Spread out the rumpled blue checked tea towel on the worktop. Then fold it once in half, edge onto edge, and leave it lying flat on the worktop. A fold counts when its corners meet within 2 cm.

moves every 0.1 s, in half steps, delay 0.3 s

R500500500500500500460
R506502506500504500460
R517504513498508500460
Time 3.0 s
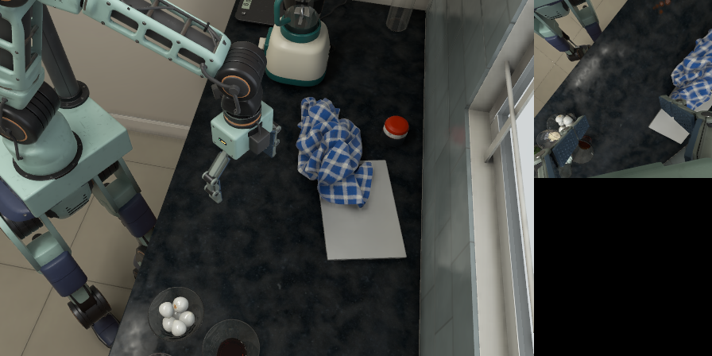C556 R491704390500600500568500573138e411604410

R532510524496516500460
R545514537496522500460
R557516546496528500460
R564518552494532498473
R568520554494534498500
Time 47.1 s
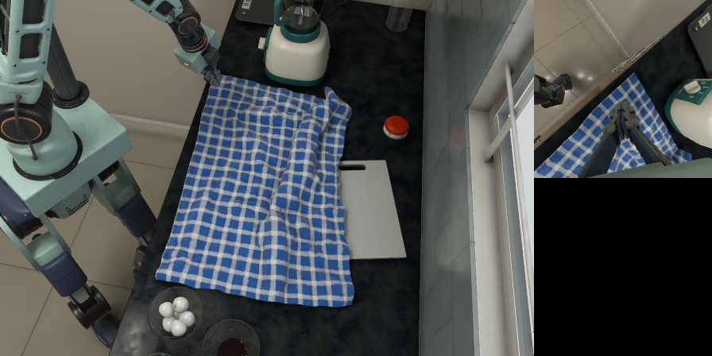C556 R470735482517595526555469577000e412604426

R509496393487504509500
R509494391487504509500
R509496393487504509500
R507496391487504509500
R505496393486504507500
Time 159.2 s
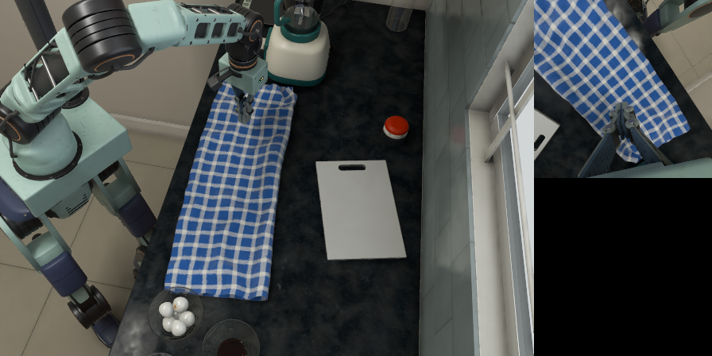C556 R491736454501600500413501550000e440624394

R505512456500472500500
R502522468498478500500
R503538480e513522483
R501550490500496500500
R500548496
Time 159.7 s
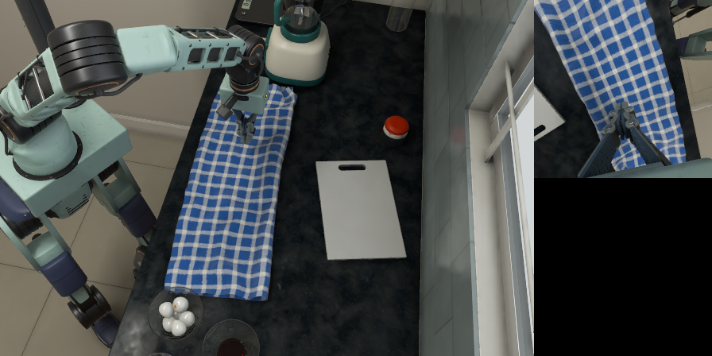C556 R492738440502600500402502522000e437626385

R500538500
R500528500
R500520500
R506508500
R514502497500500498515
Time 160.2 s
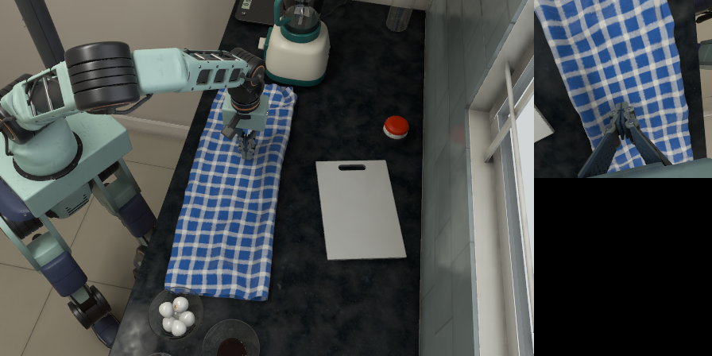C556 R492750438501600500402501518000e442632384

R518500497
R518500497500500500530
R518502497
R518504497500500500529
R518504497
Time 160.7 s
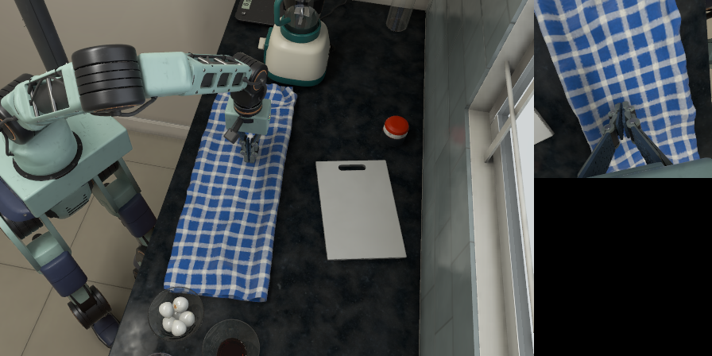C556 R495751437502600500402502518010e444633384

R518506497500502500521
R518508497
R516508497500500500523
R512506497
hold
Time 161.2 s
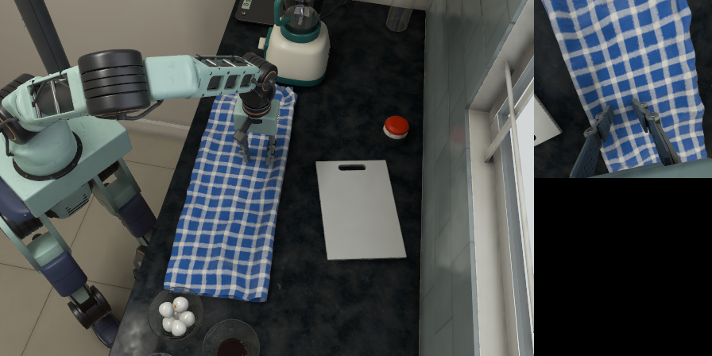C556 R499751437502600500402502518056e446635384

hold
R500502500
R500488500500502498500
R500468500500504500500
R500440500500506500500e478476495
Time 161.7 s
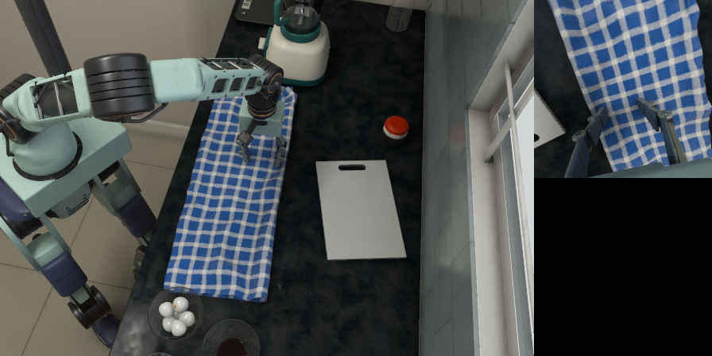C556 R501751436502600500402502518073e446636384

R496422498500508500500
R471418492500510502500
R449420487500510502500
R433426482500510502500
R422434479500510502500e413446492
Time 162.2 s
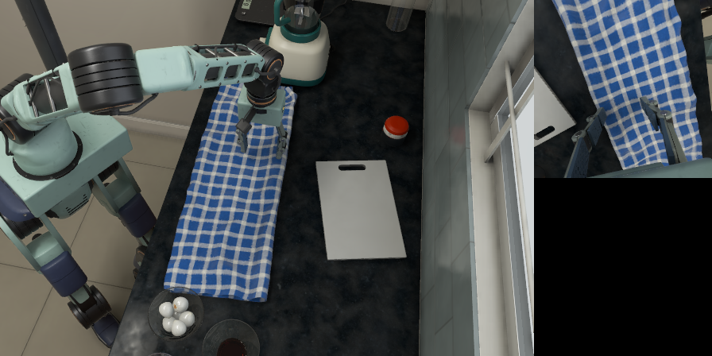C556 R500737436502600500403502523075e438627383

R425442481500510504500
R433448482500508504500
R449460487500506502500
R465474492500504502500
R484488495
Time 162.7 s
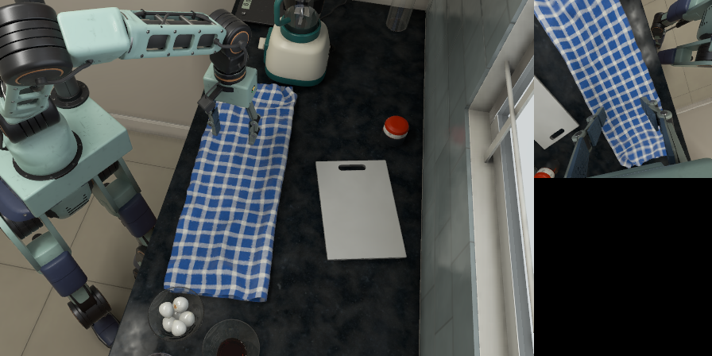C556 R481718431501600500405501533075e414612383

hold
hold
hold
hold
hold
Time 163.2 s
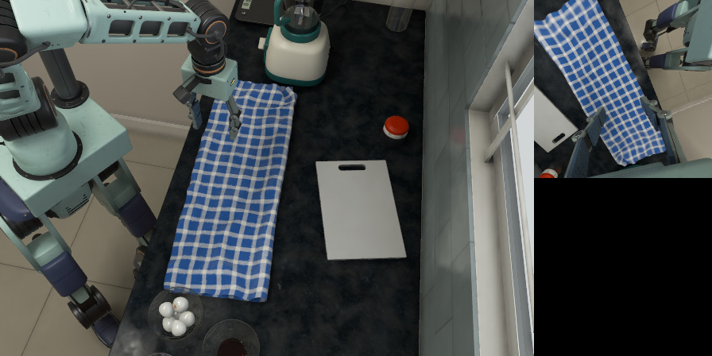C556 R475713430501600500406501535075e408610383

hold
hold
hold
hold
hold
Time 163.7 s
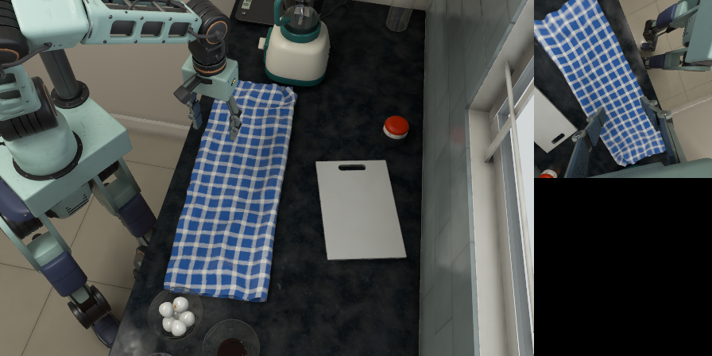C556 R475713430500600500406500535075e408610383

hold
hold
hold
hold
hold
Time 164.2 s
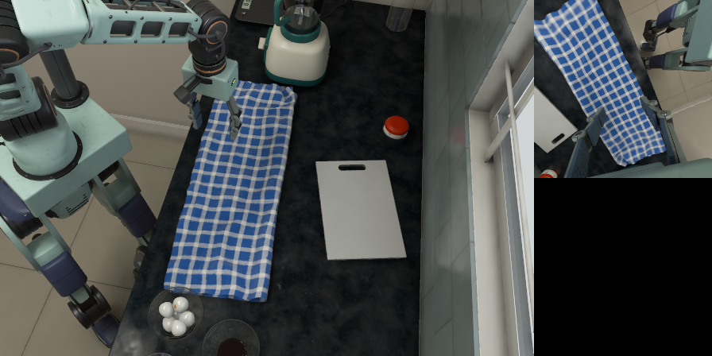C556 R475713430500600500406500535075e408610383

done
